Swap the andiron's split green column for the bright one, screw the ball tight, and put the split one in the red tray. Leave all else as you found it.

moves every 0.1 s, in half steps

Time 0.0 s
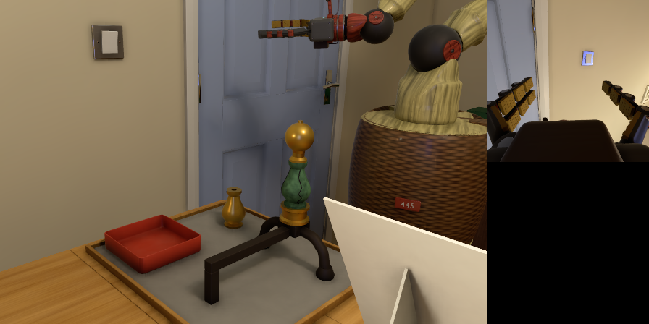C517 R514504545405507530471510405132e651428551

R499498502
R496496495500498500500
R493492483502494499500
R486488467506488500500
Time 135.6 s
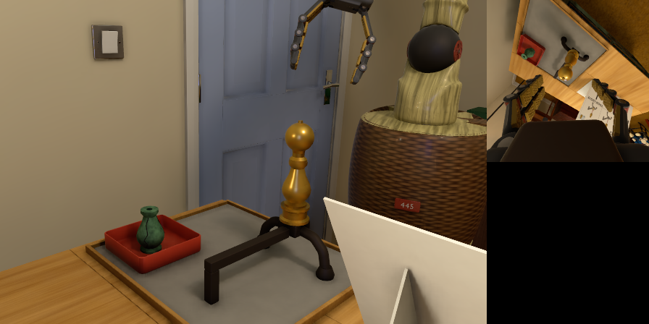C517 R537519449474593473596522484100e619407535

hold
hold
hold
hold
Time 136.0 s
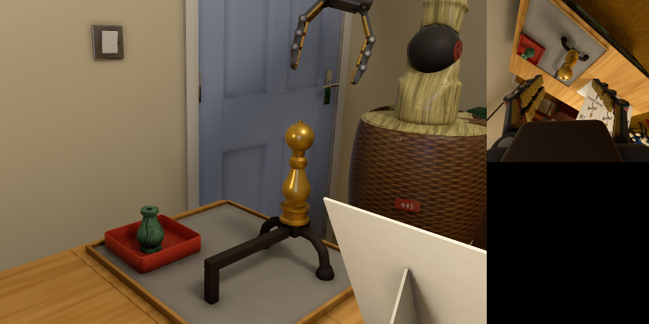C517 R537519449474593473596522484100e619407535

done
